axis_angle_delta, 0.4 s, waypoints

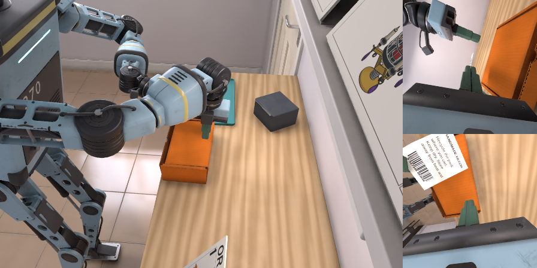R 553 1 140, -8 3 -100, 100 -2 -8, 0. L 473 103 157, 91 -39 -17, -20 -5 -98, 0. Base. Camera 613 -734 811, -7 74 -67, 99 10 0

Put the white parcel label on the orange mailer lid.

right position: -0.1 0.0 0.0; gripper: 0.0
left position: -1.4 -6.6 -4.0; rotation: -0.02 0.27 -0.96 10.5; gripper: 0.0
base: 0.0 0.0 0.0
